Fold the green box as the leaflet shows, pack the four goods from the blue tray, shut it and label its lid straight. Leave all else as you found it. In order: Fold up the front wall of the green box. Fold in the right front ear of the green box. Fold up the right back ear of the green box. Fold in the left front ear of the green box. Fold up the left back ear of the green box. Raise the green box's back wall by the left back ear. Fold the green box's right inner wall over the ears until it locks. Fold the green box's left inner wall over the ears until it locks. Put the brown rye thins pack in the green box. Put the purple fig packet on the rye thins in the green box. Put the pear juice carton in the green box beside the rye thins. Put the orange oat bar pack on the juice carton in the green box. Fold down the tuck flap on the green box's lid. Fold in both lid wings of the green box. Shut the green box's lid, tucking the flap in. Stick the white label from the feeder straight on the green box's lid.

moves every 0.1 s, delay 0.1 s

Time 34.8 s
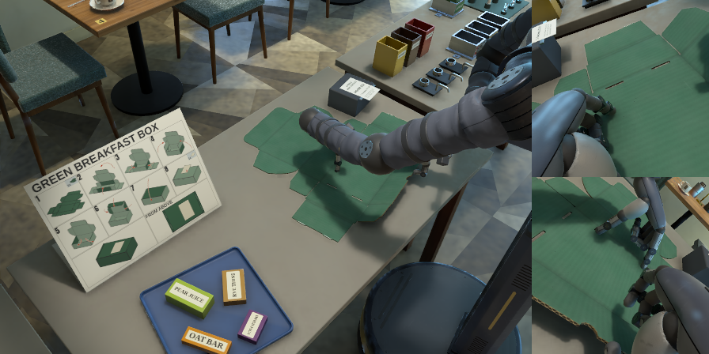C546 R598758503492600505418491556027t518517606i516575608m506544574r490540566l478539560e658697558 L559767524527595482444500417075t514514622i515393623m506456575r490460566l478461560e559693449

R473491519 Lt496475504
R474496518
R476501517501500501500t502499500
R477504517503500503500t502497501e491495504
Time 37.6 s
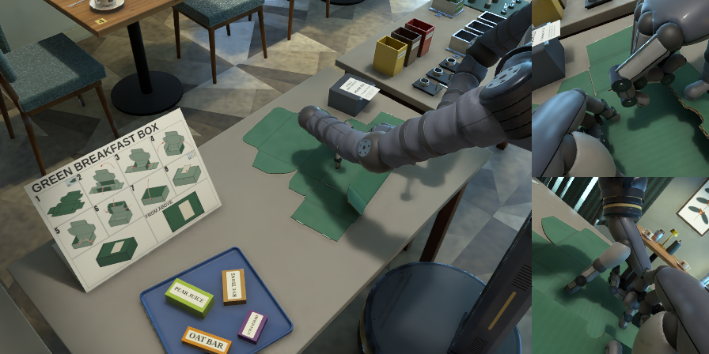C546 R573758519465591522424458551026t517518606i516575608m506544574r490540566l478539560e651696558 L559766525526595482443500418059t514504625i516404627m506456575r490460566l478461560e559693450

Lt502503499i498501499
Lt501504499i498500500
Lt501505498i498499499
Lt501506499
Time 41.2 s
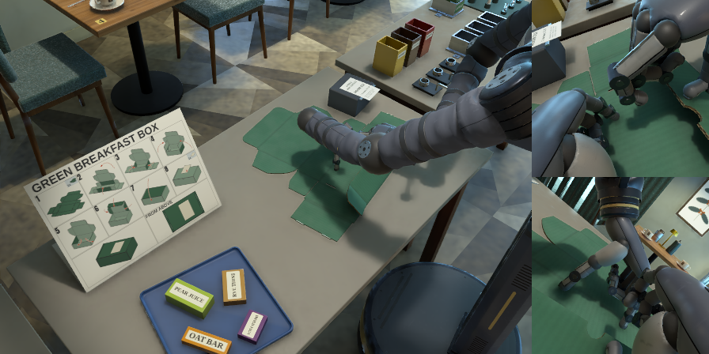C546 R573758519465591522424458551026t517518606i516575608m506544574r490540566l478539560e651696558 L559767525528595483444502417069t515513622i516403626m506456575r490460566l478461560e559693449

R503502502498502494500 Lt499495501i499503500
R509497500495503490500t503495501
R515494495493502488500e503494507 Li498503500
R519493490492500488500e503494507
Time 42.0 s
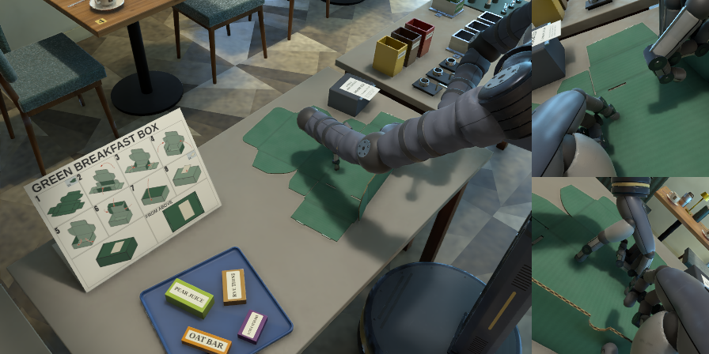C546 R584756513488599508419486557029t520515607i516575608m506544574r490540566l478539560e654694561 L558766525527595483443501418067t516510623i516402626m506456575r490460566l478461560e559693450

R513492494499500503500t495492512i499514516 L502502496504500508500t497496501
R514483498498499508500t496484516i499522516 L504499493507500512500i498503500
R515479504497498511500t496477511i500522508 L505499491509500514500
R517480510495498511500t502481505e526483521 L507499490509500514500t500502500i500501500
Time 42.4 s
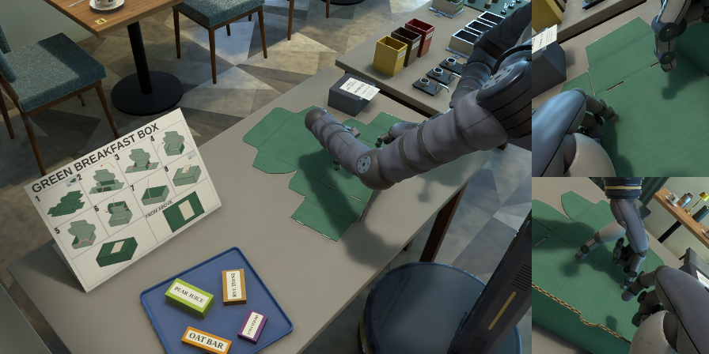C546 R590751511482598506419482556051t516504621i515595625m506544574r490540566l478539560e659694562 L559766524515598490443501418062t513507623i513405626m506456575r490460566l478461560e559697441

R520486516493498509500t501488500i501507499e529477524 L509500490510500515500t502504500i501500500
R520492521492498507500t500496499 L508501491510500515500t502505500i501499500
R520495523492498506500i500501500 L507503492509500513500i502493499
R520495523492498505500 L506506493508500512500i502491498
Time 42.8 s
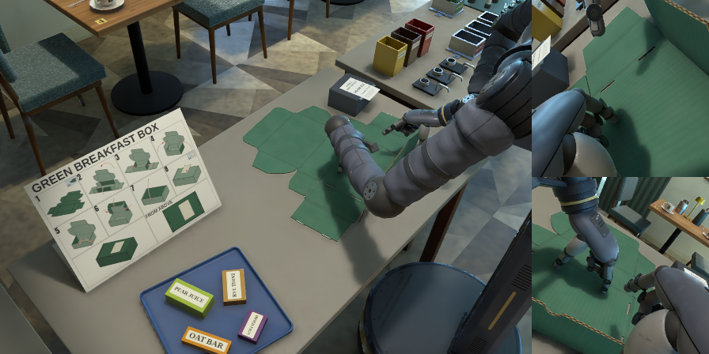C546 R598746518470595495420478556072t516488623i515606624m506544574r490540566l478539560e671685571 L561766520493600505443500418067t515512623i514404626m506456575r490460566l478461560e561702425

R520495522492498505500 L505511495506501509500i502491497
R520496522491498506500 L504516497503501505500i502493497
R519496523491498506500 L502521498501500504500i503494498
R516497521493498505500e524471508 L500525497501500503500i503497499
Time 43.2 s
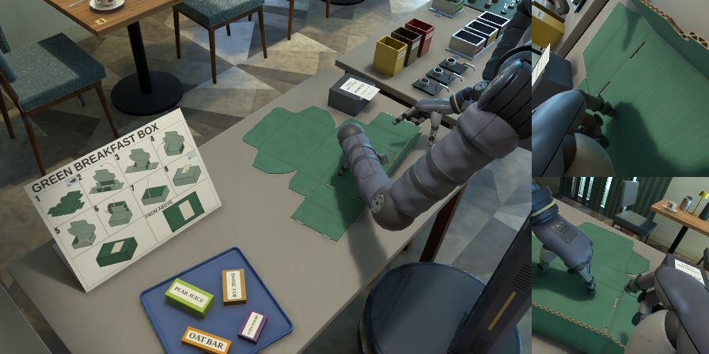C546 R607743527462591483420478556072t515488623i515606624m506544574r490540566l478539560e687672578 L563767520482597515443502418076t513516621i514395623m506456575r490460566l478461560e564704419

R508499513496499503500 L499525495t504494502i504501501
L497524495498501500500t505492503i505504502
R496502503499500499500 Lt507490504i506507504
R496501503 L497524495t507490504i506510504
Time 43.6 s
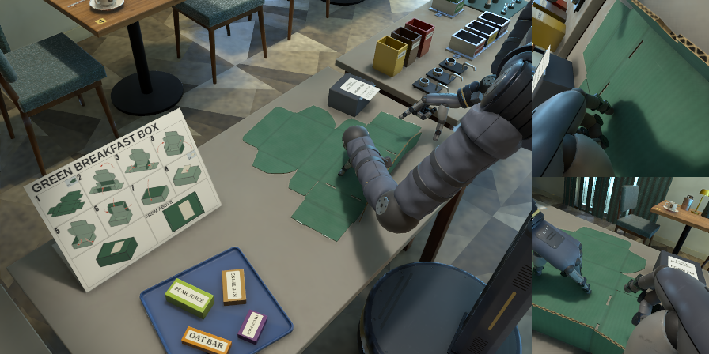C546 R610742530459588478421477556072t515488623i515606624m506544574r490540566l478539560e694664580 L563768520478596517443502418079t511518620i512392622m506456575r490460566l478461560e566704418

Lt508488504i507512504
Lt508487505i507512504
Lt509485505i507513504
Lt509483506i507515505
Lt509482506
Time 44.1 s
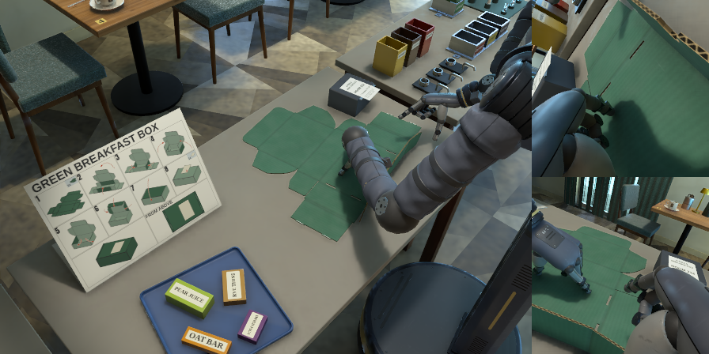C546 R610742531459589477420478556072t515488623i515606624m506544574r490540566l478539560e694664580 L563768520478596518443503418079t512519620i513394623m506456575r490460566l478461560e566705417

Lt510481506i507515504
Lt510480506i507515504
Lt510479506i507515504
Lt510477507
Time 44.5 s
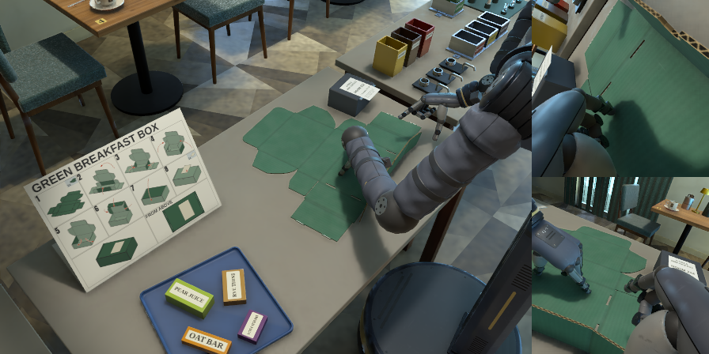C546 R610742531459589477420478556072t515488623i515606624m506544574r490540566l478539560e694664580 L563767520478596518443503418079t513518621i515393623m506456575r490460566l478461560e566705418

Lt510476507
Li507516505
Lt511476507
Lt511475507
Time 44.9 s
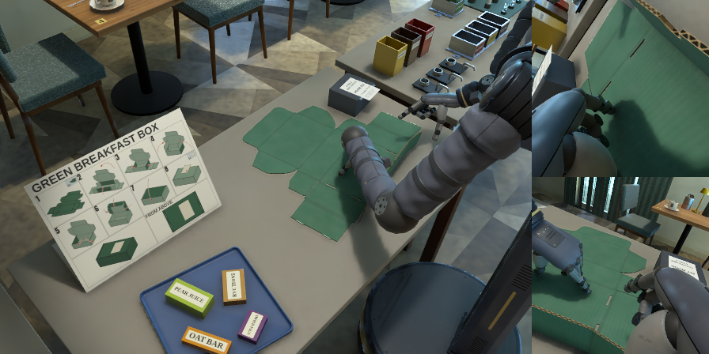C546 R610742531459589477420478556072t515488623i515606624m506544574r490540566l478539560e694664580 L563768520478596518443502418078t514517621i515393623m506456575r490460566l478461560e566704418

Lt511475507
Lt510474507
hold
Lt510473507
Lt511472506
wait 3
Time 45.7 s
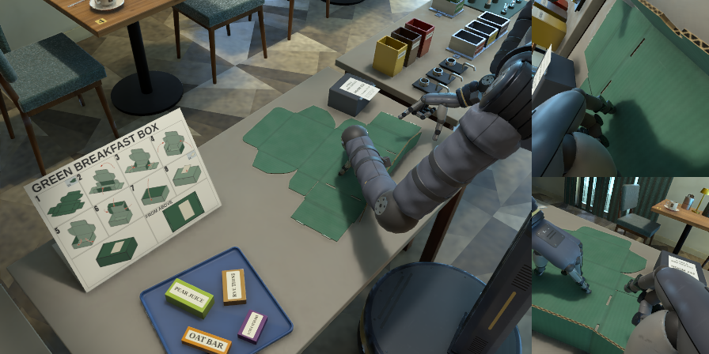C546 R610742531459589477420478556072t515488623i515606624m506544574r490540566l478539560e694664580 L562767520477596517443501418077t515516622i516392623m506456575r490460566l478461560e566704418

hold
hold
Li505517505
Lt511471506
hold
Lt511470506
hold
hold
Lt511469506
hold
hold
Lt511469506
Lt511468506
hold
Li504517505
hold
Lt511468506
hold
hold
hold
hold
Lt511467506
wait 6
Lt511466506
hold
hold
hold
hold
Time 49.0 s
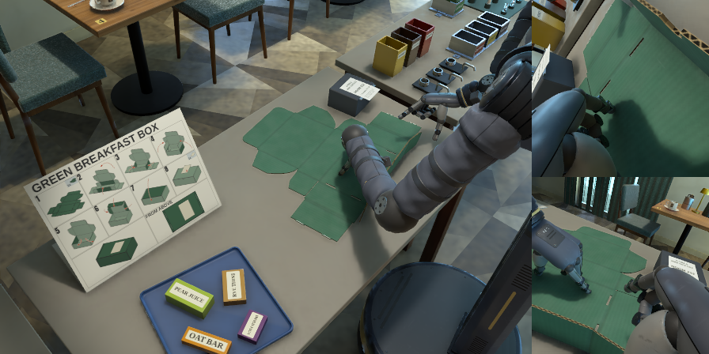C546 R610742531459589477420478556072t515488623i515606624m506544574r490540566l478539560e694664580 L562767520477596516443501418076t515515622i515391622m506456575r490460566l478461560e565704418

hold
hold
Lt512465505
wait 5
R496518503499499501500 Lt512467505
R495534504499499503500
R494543508498499504500 Lt512468505
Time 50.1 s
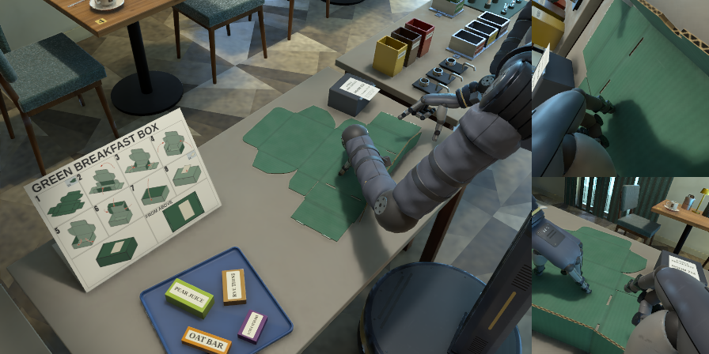C546 R610745531459588477420477556072t515488623i515606624m506544574r490540566l478539560e693665580 L562767520477596516443500418076t515514622i515391622m506456575r490460566l478461560e565704418

R493542513498499504500e489519493 Lt511469505
R491525523 Lt511470506
R489505533 Lt511471506
R484497536
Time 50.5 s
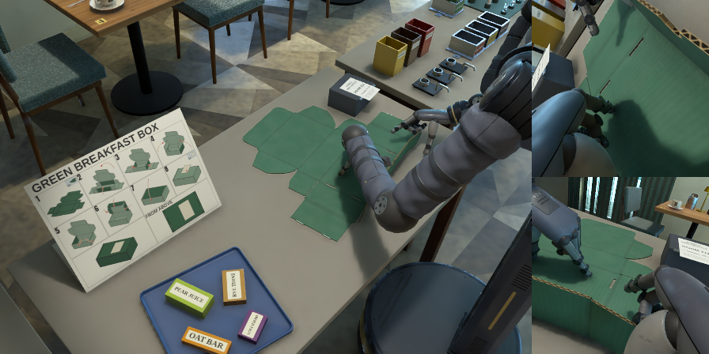C546 R608760536454585475421474555072t515488623i515606624m506544574r490540566l478539560e689672577 L562767520477596516443500418076t515515622i515391622m506456575r490460566l478461560e565704418

R479497533 Lt511472506
R472498526
R467498518e483501505
R463499509e478505503
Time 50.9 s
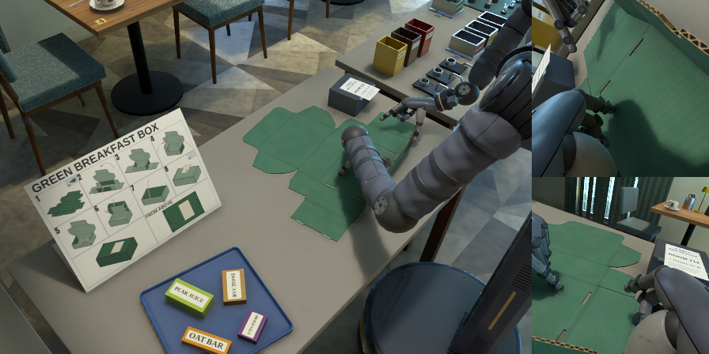C546 R600758548455585475421474555072t515488623i515606624m506544574r490540566l478539560e688669579 L562767520477596517443501418076t515515622i515392623m506456575r490460566l478461560e565704418

R462499501e476508501
R464500491500500500500t501502501e475511498
R468502482t501503501e474513496 Lt512471506
R476506475e477516493
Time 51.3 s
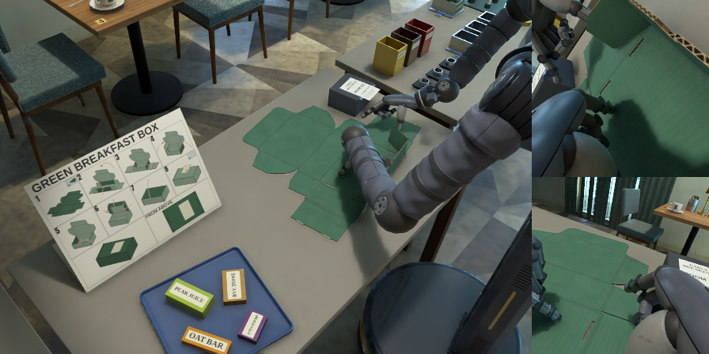C546 R585757548454585475421474555074t514486622i515606624m506544574r490540566l478539560e678672580 L562767520477596517443501418076t515515622i515392623m506456575r490460566l478461560e565705418

R483510472e480518490
R491513470t501502500e486519488
R497513473e490517488 Lt512471505
R500509484
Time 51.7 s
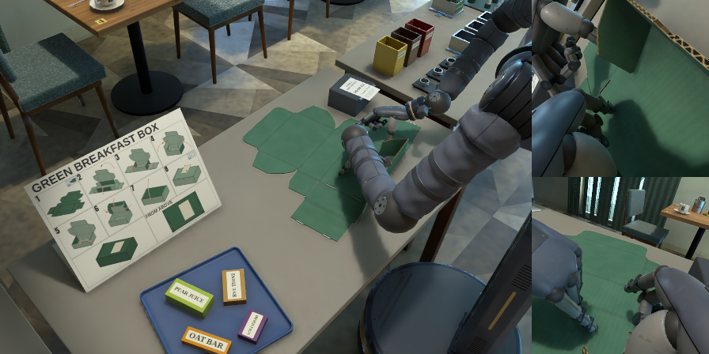C546 R578760536454585475421474555070t515489623i515606624m506544574r490540566l478539560e669679576 L562767520477596517443501418076t515515622i515392623m506456575r490460566l478461560e565704418

R499505496t501499499
Rt502501500 Lt512470505
Rt502502501
Li505517505
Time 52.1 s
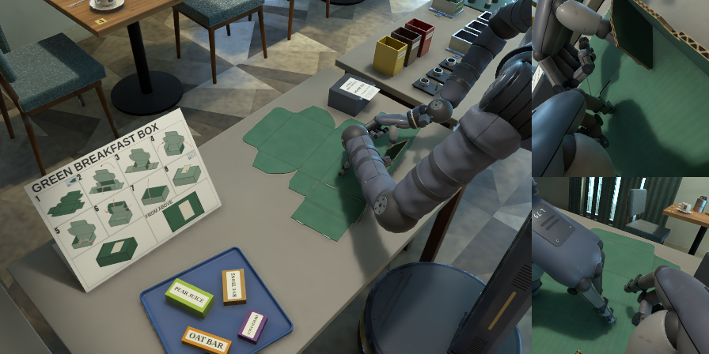C546 R578762531454585475421474555069t515490623i515606624m506544574r490540566l478539560e668682574 L562767520477596517443501418077t515515622i515392623m506456575r490460566l478461560e565704418

Lt512469506
R499502502t501500500
hold
hold
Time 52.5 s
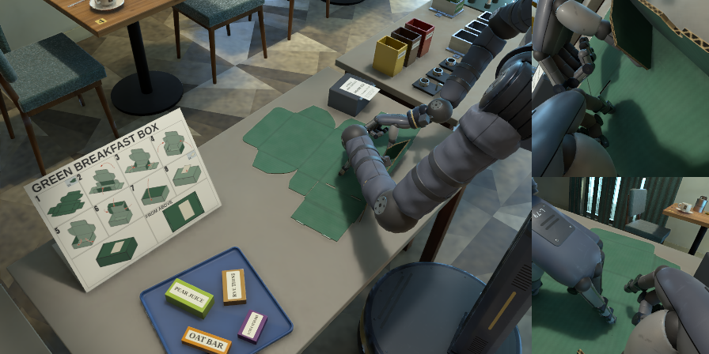C546 R579762532454585475421474555066t516493624i515606624m506544574r490540566l478539560e668682574 L562767520477596517443501418076t515515622i515392623m506456575r490460566l478461560e565704418

hold
Rt500499499
hold
hold
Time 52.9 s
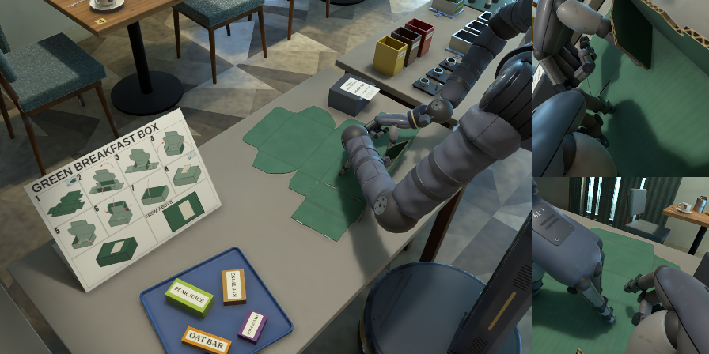C546 R579762532454585475421474555066t517493623i515606624m506544574r490540566l478539560e668682574 L562767520477596517443501418076t515515622i515392623m506456575r490460566l478461560e565704418

Rt499499500
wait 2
R497503515t500499500 Lt511468506
R497502528
R503500534
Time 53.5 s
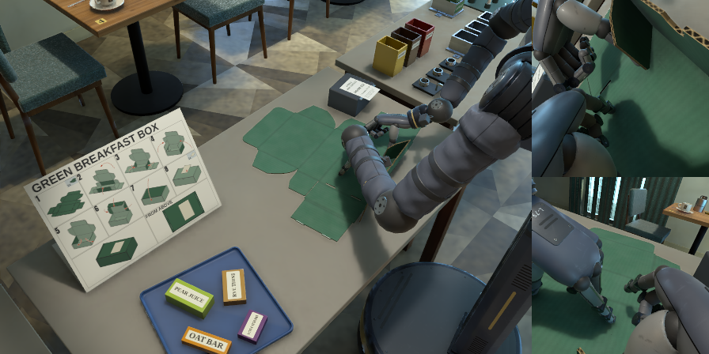C546 R579762532454585475421474555066t515493623i515606624m506544574r490540566l478539560e669681575 L562767520477596517443501418076t515515622i515392623m506456575r490460566l478461560e565704418

R510496532t500497500
R511483526t500495500e517478513
R508468519e516471516
R503459513500498500500e515469515
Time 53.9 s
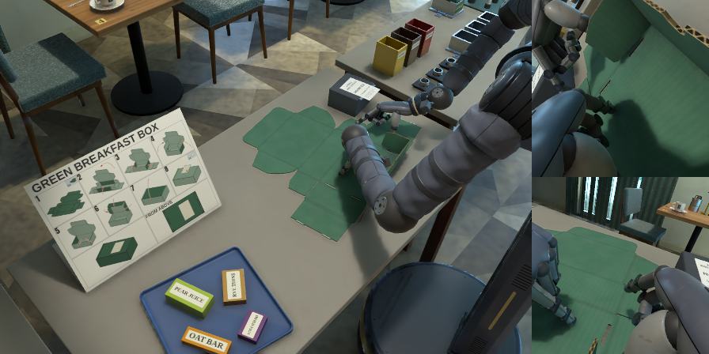C546 R583758546454585475421474555070t515490623i515606624m506544574r490540566l478539560e675674579 L562767520477596517443501418076t515515622i515392623m506456575r490460566l478461560e565705418

R500459509502496499500t500508501i500496501e514470513
R497472507505491499500t500514502i500489502e508477509
R495488507507487500500t500514501i500489501e503485506 Lt512467506
R494500507509485500500i500486495
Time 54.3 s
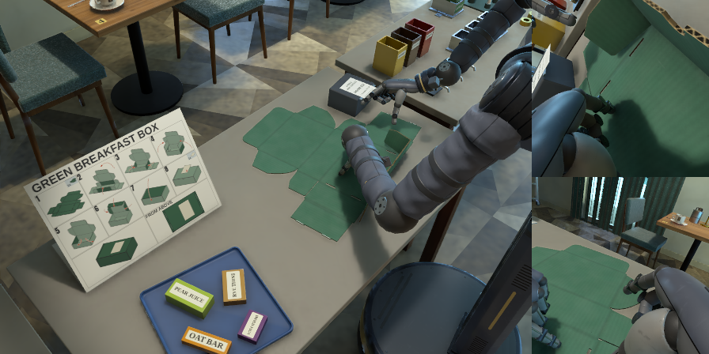C546 R584742549456587475417472549063t515494624i515601625m506544574r490540566l478539560e680662584 L562767520477596517443501418076t515515622i515392623m506456575r490460566l478461560e565705418

R494504507509484500500i500489491 Lt512467505
R494505506509484499500i501486483
R494505507509485499500t500500497i501489487
R493505506509485500500t500505493i500497492
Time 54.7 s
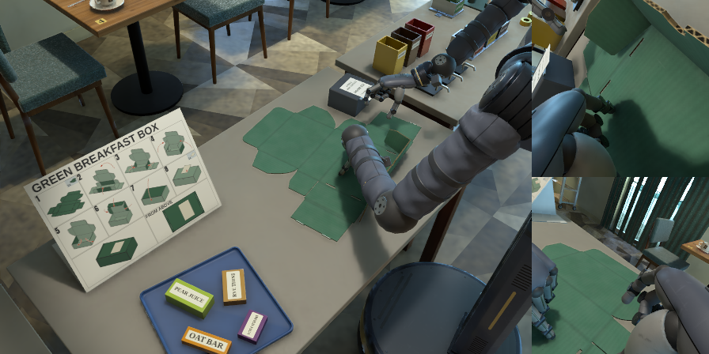C546 R583742551462590478409467524044t516504625i515582616m506544574r490540566l478539560e680659586 L562767520477596516443501418076t515515622i515391623m506456575r490460566l478461560e565705418

R493505506509484500500t500511486i500498498
R493505506509484500500t500511484
R494505506509485500500t500508491
R494505506509485500500t500504503i501492498m500500499r500500499l501500498 Lt512468505
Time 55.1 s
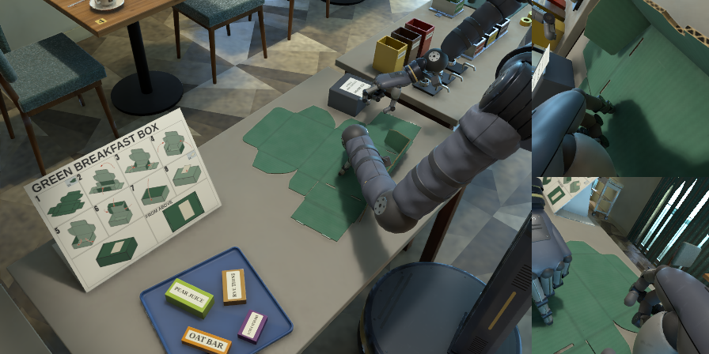C546 R581743553466593483406465497030t516515612i516576608m506544574r490540566l478539560e679660586 L562767520477596516443500418076t515515622i515391622m506456575r490460566l478461560e565705418

R494505506509485499500t500497502i500499500m500499500r499500500l501500500 Lt512469506
R494506507509485499500t500500496i500501500r499500500e506518491 Lt512470506
R494505507509484500500m500500501r500500501e507520490 Lt512471506
R496506507509485500500e501514493 Lt512472506
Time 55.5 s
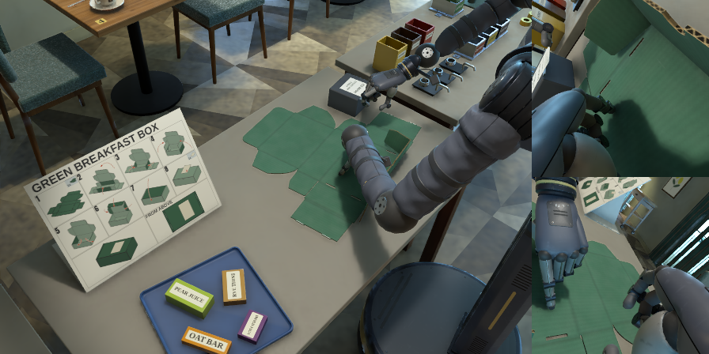C546 R580744555470595488409467475027t516516612i517572607m506543574r490540566l479539559e680664584 L562767520477596517443501418076t515515622i515391622m506456575r490460566l478461560e565705418

R494504506509485500500t499500500i500498500r501500500e495507497
R494505506509484499500t500501499i500501500
R494506506509484499500i500501500
R494505506509485500500t501501499 Lt512472506
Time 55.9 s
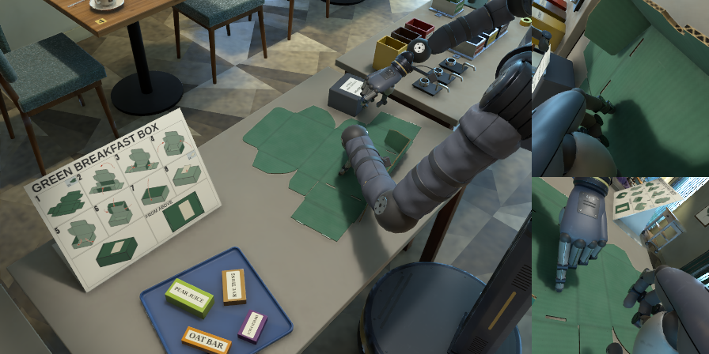C546 R579746557472596496419474447026t516517607i516574607m506544575r490540566l479539560e679669581 L562767520477596517443501418076t515515622i515392623m506456575r490460566l478461560e565704418

R494506506509485500500
R494508507509485500500
R494513508509485500500 Lt512472505
R494525510508487499500
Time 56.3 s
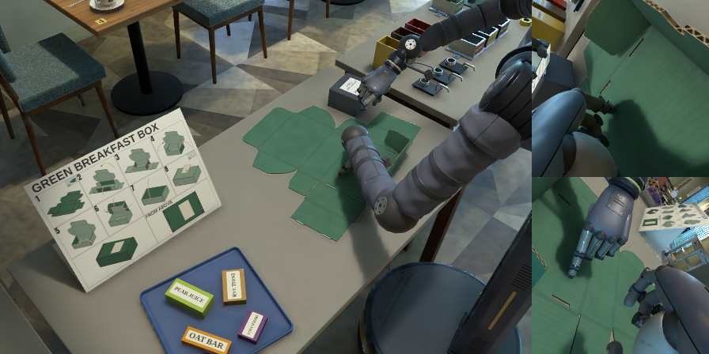C546 R577747559472596502432482429026t516518606i516575607m506544575r491540566l479539560e674670581 L562767520477596517443501418076t515515622i515392623m506456575r490460566l478461560e565704418

R494538512506491499500
R495542512503495500500 Lt512471505
R496537510
R497523507
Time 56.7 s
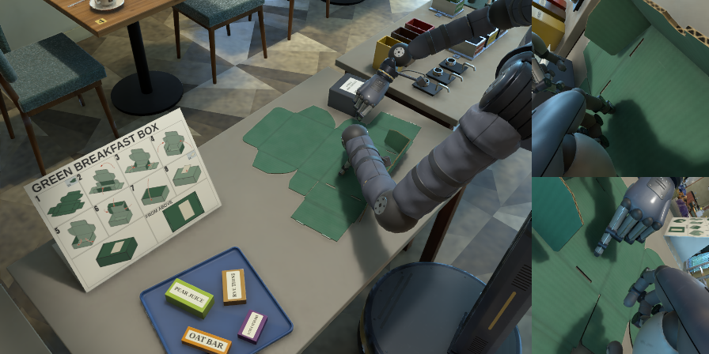C546 R576761563471596507445490417026t516518606i516575607m506544575r491540566l479539560e667677577 L562767520477596517443501418076t515515622i515392623m506456575r490460566l478461560e565704418

Lt512470506
hold
hold
R497511503498500498500
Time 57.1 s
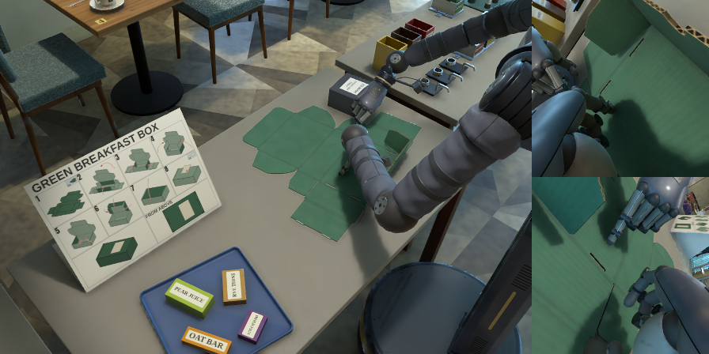C546 R576766565471595507446490417026t516518606i516575607m506544575r491540566l479539560e665681575 L562767520477596517443501418076t515515622i515392623m506456575r490460566l478461560e565704418

R497519504497500496500
R497516503
R497507502
R497505500499500498500
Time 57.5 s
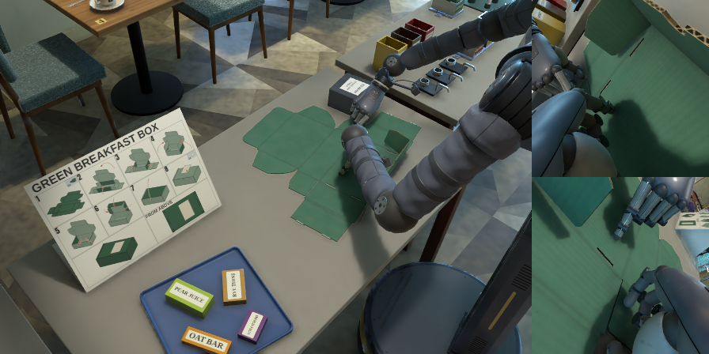C546 R575771565474596505445490417026t516518606i516575607m506544575r491540566l479539560e662683573 L562767520477596517443501418076t515515622i515392623m506456575r490460566l478461560e565704418

R495504498498500497500
R493504495497500496500 Lt512470506
R492504494497500496500t501500500
R493504495497500496500t501500501
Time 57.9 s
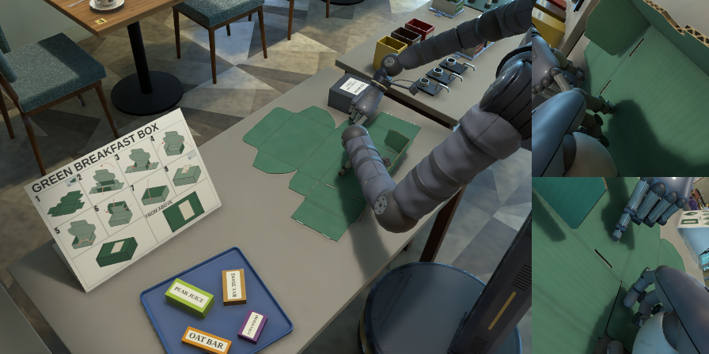C546 R574771564478597504445490417026t516519606i516575607m506544575r491540566l479539560e659683573 L562767520477596517443501418076t515515622i515392623m506456575r490460566l478461560e565704418

R495504495
R495504496498500499500
R496503496t500502500
Lt512469505
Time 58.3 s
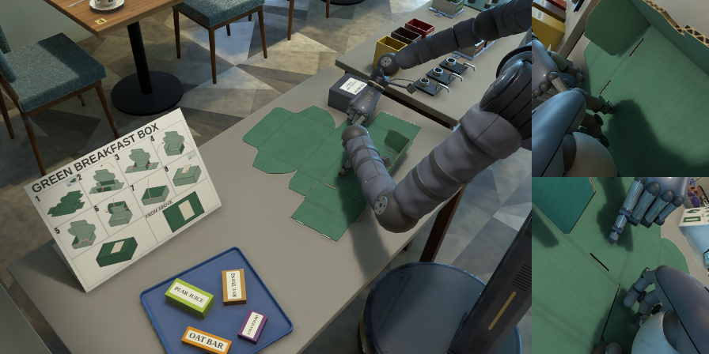C546 R574770563481598502444491418028t517517607i516575607m506544575r491540566l479539560e657682573 L562767520477596517443501418076t515515622i515392623m506456575r490460566l478461560e565704418

R496502496499499501500t500503499
R496501497t500504499
R496500497500500502500
R496496497502500504500t500505498
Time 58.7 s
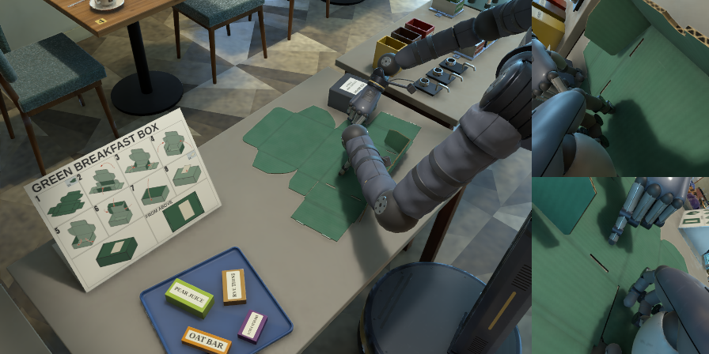C546 R574770563480598502445490417028t517516608i516575607m506544575r491540566l479539560e657682573 L562767520477596517443501418076t515515622i515392623m506456575r490460566l478461560e565704418

R496492497504500507500 Lt512468505
R495489496503500505500t500506497
R494487494
R492486492 Lt512469506
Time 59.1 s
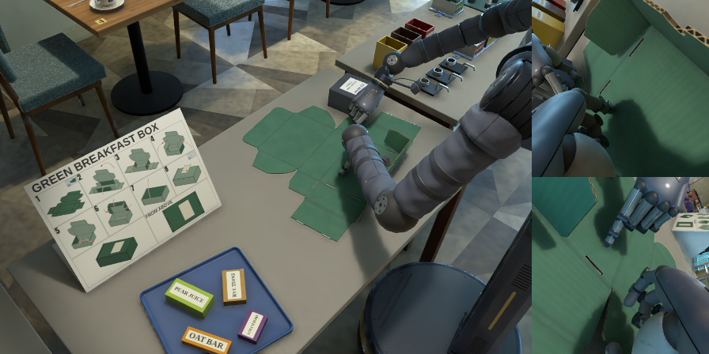C546 R573766563473596507445491417027t517517607i516575607m506544575r491540566l479539560e662681575 L562767520477596517443501418076t515515622i515392623m506456575r490460566l478461560e565704418

R490486489 Lt512470506
R488486486498499498500t500505498 Lt512471506
R487486484496499496500
R485488482495500494500
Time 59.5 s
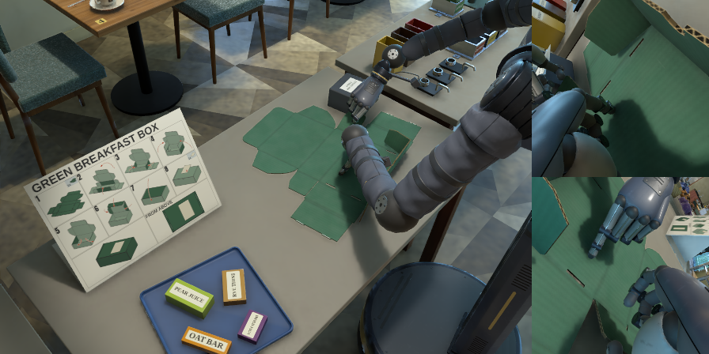C546 R571758560475597506445491417025t517519606i516575607m506544575r491540566l479539560e662677578 L562767520477596517443501418076t515515622i515392623m506456575r490460566l478461560e565704418

R484492481494500493500t500503499
R484495480493499492500
R484499481493500492500t500500501
R482503483493500491500t500498501
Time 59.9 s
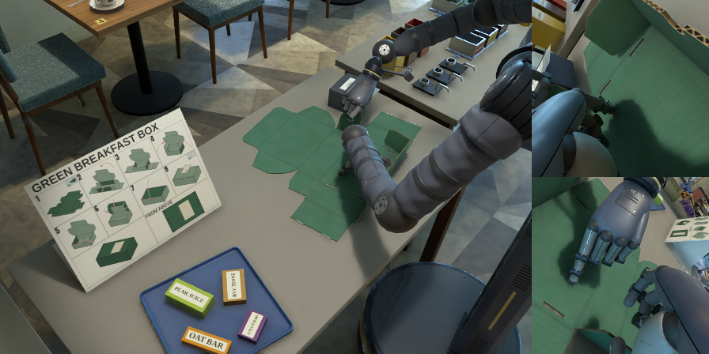C546 R566753552484599499444490418022t516523604i516575607m506544575r491540566l479539560e655674578 L562767520477596517443501418076t515514622i515392623m506456575r490460566l478461560e565704418

R481508486494500491500t501497502
R481513488496500494500t500496502 Lt512472505
R481517489t500495502
R482515487
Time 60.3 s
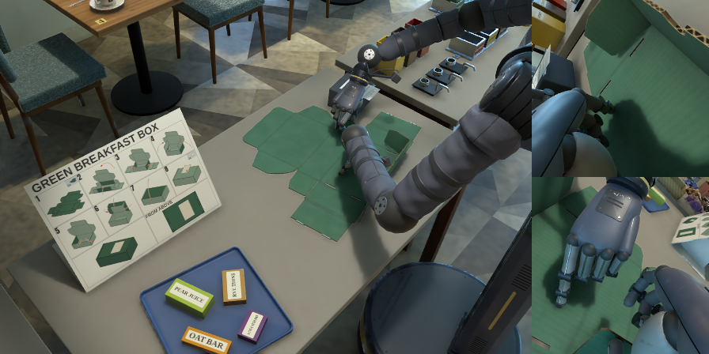C546 R559756545494600492443490418025t516520606i516576607m506544575r491540566l479539560e644676574 L562767520477596517443501418076t515515622i515392623m506456575r490460566l478461560e565704418

R484515486t500498501 Lt512471505
R486517486t499499501
R487518488
R491513493t499500500
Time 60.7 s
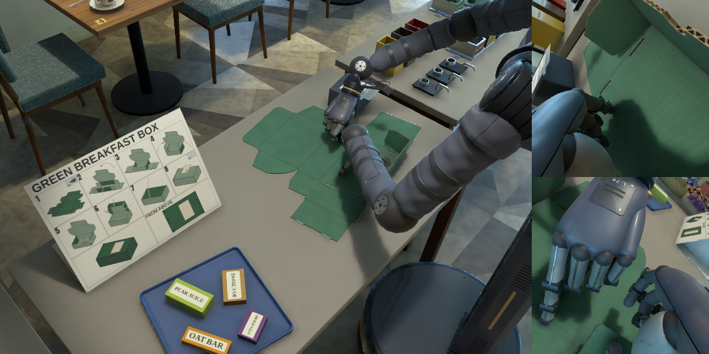C546 R554761539494599492443490418027t517518607i516576607m506544575r491540566l479539560e637680568 L562767520477596517443501418076t515515622i515392623m506456575r490460566l478461560e565704418

Lt512470506
hold
Lt512471506
R498501503t499496501i499504502 L500524494t512472506
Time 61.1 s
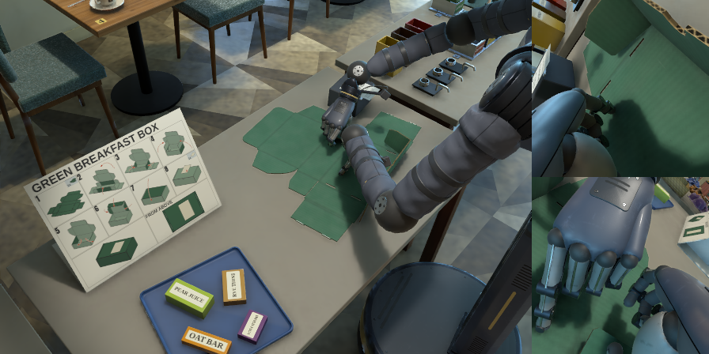C546 R552763537494599492443490418027t515518607i516576607m506544575r491540566l479539560e635682566 L562767520477596517443501418076t515514622i515392623m506456575r490460566l478461560e565704418

R499491504t499494503i499505503 L500519494
R501480506t499494503 L500511494
R502475507 L500493495
R504473506500500500500 L501473494t511476504
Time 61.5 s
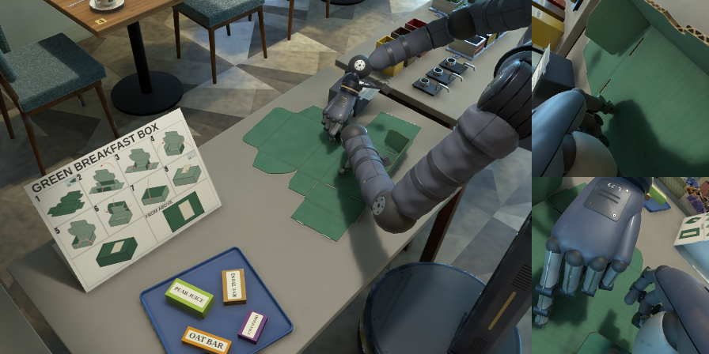C546 R553758538494600492443490418035t515512610i515580610m506544575r491540566l479539560e637679569 L562767519478596515443500418067t517507625i517395624m506456575r490460566l478461560e565704417

R508473506502500501500t500501500 L496461486500500497500t506489501i501506501
R512474506504500502500t501500504i500504507 L490459474499500496500t494514498i497491498
R516477506507500503500t501495511i500513515 L487464465499500495500t490522496i496487497
R517479505509501504500t499484514i500520513 L486468461499500495500t490520496i496489497
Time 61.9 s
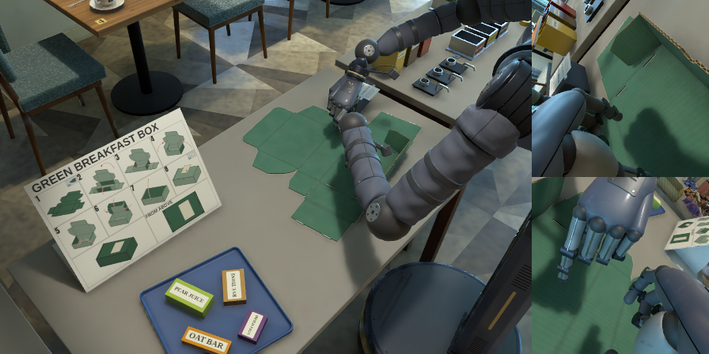C546 R557746541492600497443493418037t515511612i515584615m506544575r491540566l479539560e643672576 L560751511482597514442501418052t523496627i518402626m506456575r490460566l478461560e560701410

R518482499509501505500t498479508i500516506 L486473461499496493500t495512497
R517485489509500505500t500483502i500510499 L488478464499492491500
R510492476507500504500 L492486471500488491500t499502499
R502500465504500504500 L495494478500485491500
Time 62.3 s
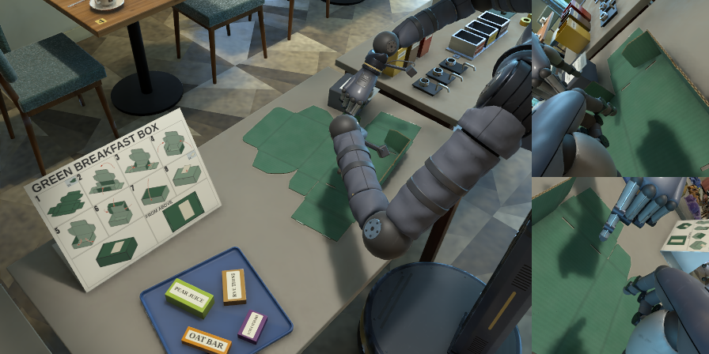C546 R564739540485598510443500418068t514490623i515603625m506544575r491540566l479539560e651664583 L555740495491599513450507414072t516512623i515395624m506456575r490460566l478461560e555694393

R498506461502500503500 L497499482500483490500
R497510463502500503500 L497500484500483490500
R498519469 L498500484500484491500
R498529476501500502500 L498499484500484491500
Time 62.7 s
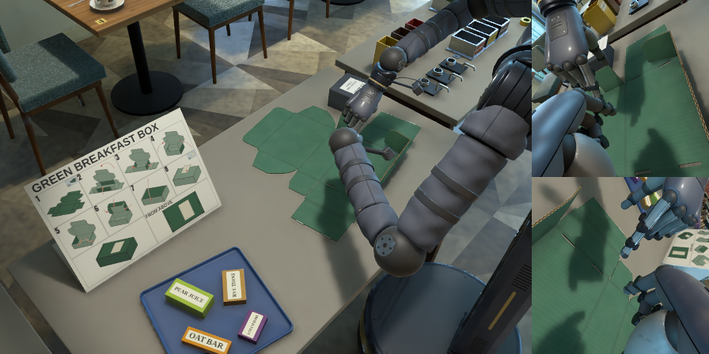C546 R563741524480597514443500418070t515488623i515603624m506544575r491540566l479539560e648669580 L554739487503599512474513404072t515512623i515395624m506456575r490460566l478461560e559692383

R499537487e500529481 L499500484501483491500
R500542495e501525483 L499500485501483492500
R501542500e498518486 L500500486501483492500
R500537501e496513488 L502501487501483492500
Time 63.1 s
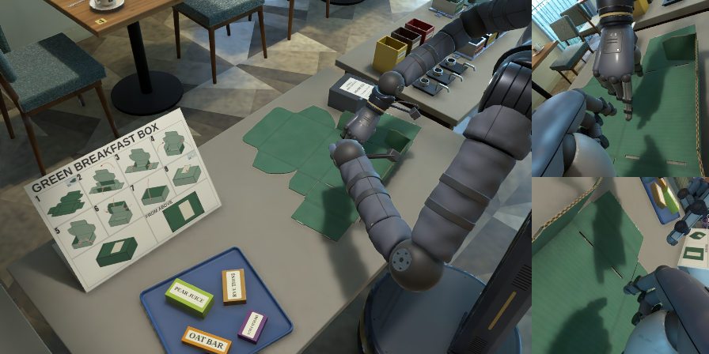C546 R562758519479597515443500418070t515488623i515603624m506544575r491540566l479539560e646680573 L553738481512598515500516401072t515512623i515395624m506456575r490460566l478461560e564690374

R500529500e496510490 L504502487502483493500
R500520500e497507493 L506502488503483494500
R501516500e497505494 L509502490503483495500
R502519501i501503499e497505494 L510504492503482495500
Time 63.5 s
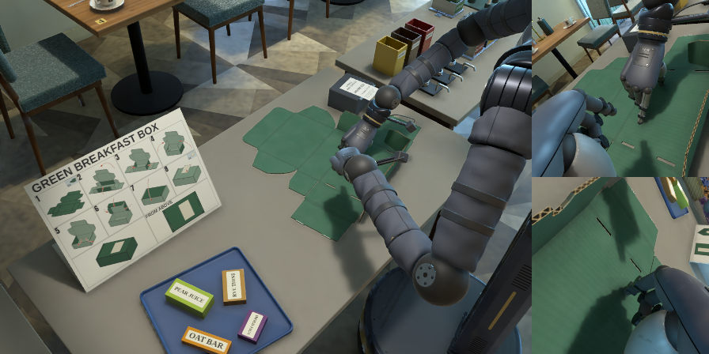C546 R562767519478597514443499418072t514486622i514602625m506544575r491540566l479539560e645684568 L556738475518596523527518405072t515512623i515395624m506456575r490460566l478461560e573689366

R502520503i502505498 L510505494504482495500
Rt503505502i503506498 L510506495504482496500
Rt504506502i504507498 L510506495504482496500
Rt504507503i505508498 L510506496504482496500e561508505
